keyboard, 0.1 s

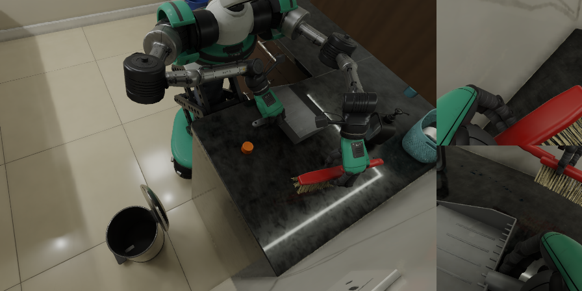R 281 656 524, 31 93 20, 53 0 -85, 25, tips 15 26 124, 23 66 125, 6 66 125, -10 40 66, -21 39 60. L 400 586 265, 1 100 0, -26 0 97, 30, tips 15 -23 124, 24 -68 125, 6 -68 125, -10 -43 56, -22 -42 51. Camera 1573, 9 86 50, 99 -11 0

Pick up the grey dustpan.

R> x8 thumb 0 1 0 index 0 -2 0 middle 0 -2 0 L> x15
